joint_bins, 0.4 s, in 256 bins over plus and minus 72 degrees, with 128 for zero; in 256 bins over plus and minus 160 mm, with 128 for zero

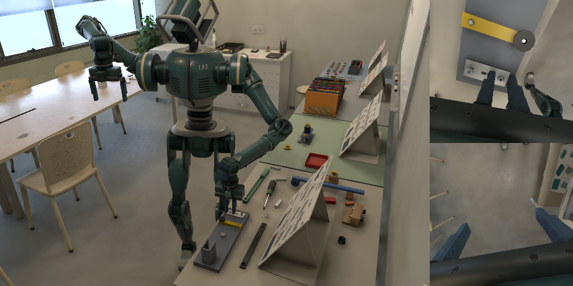R joints -20 138 36 107 -45 84 -142, 389 -253 485, 0 0 -100, 0 100 0, 110. L joints 41 38 -62 86 -127 82 33, 454 220 39, 0 0 -100, -16 -99 0, 22. Torso joints 496. Base. Camera 1547 382 925, -87 -17 -46, -18 98 -3

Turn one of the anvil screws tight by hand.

128 128 128 128 128 128 128 255 118 123 144 128 119 136 210 50 128 128 128 128
